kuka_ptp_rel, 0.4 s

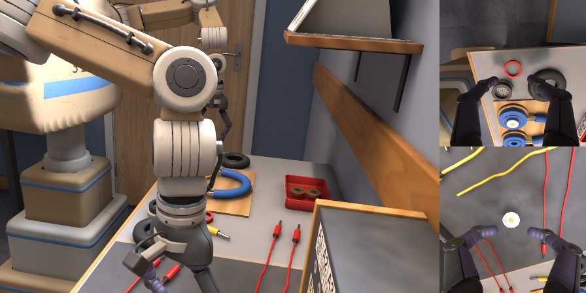R joints 103 42 -130 60 -65 23 -44, 461 -478 47, 0 1 -100, -90 44 0, 47, tips 0 -32 130, 0 32 130. L joints 110 28 -122 110 -63 6 -11, 372 232 60, 0 0 -100, 100 0 0, 51, tips 0 34 146, 0 -34 147. Torso joints 440. Base. Camera 554 -838 419, -13 93 -34, 98 16 6

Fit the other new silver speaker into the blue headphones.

R: PTP_REL {A1 0.16, A2 0.31, A3 0.20, A4 0.82, A5 -0.07, A6 -0.44, A7 0.40}
R: GRIP(47.0)
L: GRIP(51.6)
